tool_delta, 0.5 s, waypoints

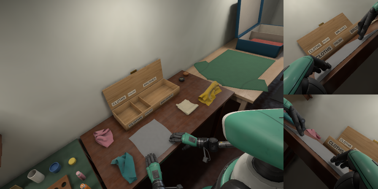R 101 911 509, -60 76 25, -70 -65 30, 96, tips 15 -10 124, 21 103 125, 4 103 125, -13 104 122, -28 103 103. L -55 914 390, -11 76 63, 15 64 -75, 96, tips 15 11 123, 21 -101 126, 4 -105 125, -13 -106 122, -28 -103 103. Base. Camera 1692, -10 65 75, 99 15 0

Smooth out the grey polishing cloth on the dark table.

R500493501499499499499t500500500i500500500m500500500r500500500l500500500 L503506502500500500499t500499500i500495499m500500500r500500500l500500500 B500500500
